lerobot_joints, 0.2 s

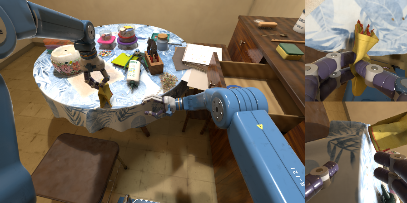R joints 102 -13 62 89 -78 -125, 600 114 769, -9 97 -21, 25 23 94, 45, tips 0 -32 145, 12 31 146, -12 31 146. L joints 143 13 80 -12 -61 100, 603 321 887, 1 1 -100, 21 -98 -1, 0, tips 0 7 143, 12 -8 145, -12 -8 145. Torso joints 560. Head 9 47. Camera 154 12 1320, 66 10 -74, 15 -99 0
{"right_j1.pos": 101.7, "right_j2.pos": -12.9, "right_j3.pos": 62.1, "right_j4.pos": 89.5, "right_j5.pos": -77.8, "right_j6.pos": -125.2, "right_grip.pos": 36, "right_thumb_x.pos": 0.0, "right_thumb_y.pos": -31.8, "right_thumb_z.pos": 145.4, "right_index_x.pos": 11.5, "right_index_y.pos": 30.6, "right_index_z.pos": 146.5, "right_middle_x.pos": -11.5, "right_middle_y.pos": 30.6, "right_middle_z.pos": 146.5, "left_j1.pos": 142.5, "left_j2.pos": 13.2, "left_j3.pos": 79.7, "left_j4.pos": -12.5, "left_j5.pos": -61.2, "left_j6.pos": 100.1, "left_grip.pos": 0, "left_thumb_x.pos": 0.0, "left_thumb_y.pos": 7.0, "left_thumb_z.pos": 142.6, "left_index_x.pos": 11.5, "left_index_y.pos": -7.6, "left_index_z.pos": 144.9, "left_middle_x.pos": -11.5, "left_middle_y.pos": -7.7, "left_middle_z.pos": 144.6, "t1.pos": 559.8, "pan.pos": 8.6, "tilt.pos": 47.0}

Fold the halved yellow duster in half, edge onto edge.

{"right_j1.pos": 101.7, "right_j2.pos": -12.8, "right_j3.pos": 62.0, "right_j4.pos": 89.4, "right_j5.pos": -77.9, "right_j6.pos": -125.1, "right_grip.pos": 36, "right_thumb_x.pos": 0.0, "right_thumb_y.pos": -32.3, "right_thumb_z.pos": 145.4, "right_index_x.pos": 11.5, "right_index_y.pos": 30.8, "right_index_z.pos": 146.4, "right_middle_x.pos": -11.5, "right_middle_y.pos": 30.8, "right_middle_z.pos": 146.4, "left_j1.pos": 142.0, "left_j2.pos": 10.0, "left_j3.pos": 79.8, "left_j4.pos": -20.2, "left_j5.pos": -62.7, "left_j6.pos": 105.6, "left_grip.pos": 0, "left_thumb_x.pos": 0.0, "left_thumb_y.pos": -1.2, "left_thumb_z.pos": 138.5, "left_index_x.pos": 11.5, "left_index_y.pos": -0.7, "left_index_z.pos": 141.9, "left_middle_x.pos": -11.5, "left_middle_y.pos": -0.3, "left_middle_z.pos": 141.5, "t1.pos": 559.8, "pan.pos": 8.5, "tilt.pos": 47.0}
